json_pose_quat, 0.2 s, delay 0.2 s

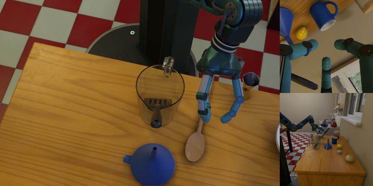R 172 578 191, 53 67 -51, 0 60 80, 35, tips 0 -26 152, 22 13 152, -22 13 152. Camera 543 842 1132, -25 -38 -89, -85 52 2
{"arm": {"position": [0.172, 0.578, 0.191], "rotation": [0.248, 0.124, 0.861, 0.427], "gripper": 0.035, "thumb": [0.000, -0.026, 0.152], "index": [0.022, 0.013, 0.152], "middle": [-0.022, 0.013, 0.152]}}

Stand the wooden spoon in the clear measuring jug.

{"arm": {"position": [0.164, 0.585, 0.174], "rotation": [0.200, 0.271, 0.847, 0.412], "index": [0.022, 0.012, 0.152], "middle": [-0.022, 0.012, 0.152]}}
